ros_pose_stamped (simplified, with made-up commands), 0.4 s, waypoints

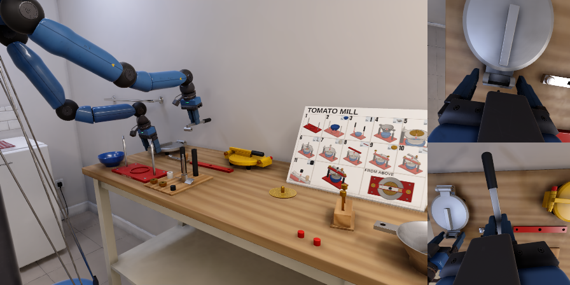R 755 -78 181, 24 9 -97, 34 -94 0, 14. L 603 115 37, 26 4 -97, 17 -99 0, 84. Base. Camera -49 -1310 403, 58 78 -22, 80 -60 -5
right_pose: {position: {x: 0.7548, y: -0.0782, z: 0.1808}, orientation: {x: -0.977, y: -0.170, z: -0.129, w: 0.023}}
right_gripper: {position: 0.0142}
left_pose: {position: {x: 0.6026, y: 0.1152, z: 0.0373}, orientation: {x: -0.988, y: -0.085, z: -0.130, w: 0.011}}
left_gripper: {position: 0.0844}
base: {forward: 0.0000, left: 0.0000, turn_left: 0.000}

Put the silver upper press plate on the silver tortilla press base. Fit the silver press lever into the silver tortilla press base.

right_pose: {position: {x: 0.7544, y: -0.0781, z: 0.1815}, orientation: {x: -0.976, y: -0.170, z: -0.130, w: 0.023}}
right_gripper: {position: 0.0000}
left_pose: {position: {x: 0.6022, y: 0.1149, z: 0.0305}, orientation: {x: -0.987, y: -0.085, z: -0.135, w: 0.012}}
left_gripper: {position: 0.0443}
base: {forward: 0.0000, left: -0.0001, turn_left: 0.000}
